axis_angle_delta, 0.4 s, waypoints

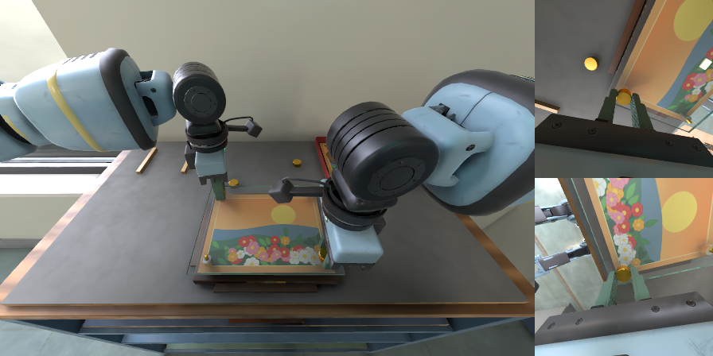R 364 -103 81, 0 -2 -100, 100 -3 0, 25. L 510 105 81, 0 2 -100, -98 -20 0, 25. Base. Head 0 44. Camera 221 -1 395, 72 0 -69, 0 -100 0

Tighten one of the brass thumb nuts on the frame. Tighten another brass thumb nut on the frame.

right position: 0.1 0.2 0.0; rotation: 0.01 -0.03 -1.00 55.0; gripper: 1.5
left position: -0.1 -0.1 0.0; rotation: 0.00 0.03 -1.00 54.7; gripper: 1.5
base: 0.0 0.0 0.0
head: -0.1 0.0
